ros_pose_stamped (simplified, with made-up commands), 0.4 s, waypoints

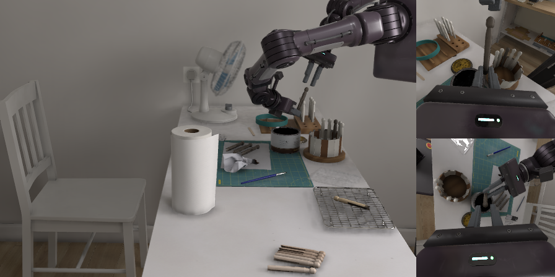R 401 -11 263, 12 46 -88, 62 66 43, 21. L 417 54 158, -23 -85 -48, -96 27 0, 11. Base. Camera -503 1811 687, 57 -76 -31, -80 -60 0
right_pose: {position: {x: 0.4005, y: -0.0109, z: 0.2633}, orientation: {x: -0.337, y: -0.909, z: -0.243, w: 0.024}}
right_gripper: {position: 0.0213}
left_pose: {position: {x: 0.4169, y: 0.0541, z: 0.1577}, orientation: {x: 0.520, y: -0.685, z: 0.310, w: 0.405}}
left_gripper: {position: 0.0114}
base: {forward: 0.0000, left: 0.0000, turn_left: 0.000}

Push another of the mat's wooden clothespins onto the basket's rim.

right_pose: {position: {x: 0.4120, y: 0.0340, z: 0.1772}, orientation: {x: -0.336, y: -0.910, z: -0.241, w: 0.022}}
left_pose: {position: {x: 0.4175, y: 0.0546, z: 0.1569}, orientation: {x: 0.520, y: -0.685, z: 0.309, w: 0.405}}
left_gripper: {position: 0.0000}
base: {forward: 0.0002, left: 0.0001, turn_left: 0.000}
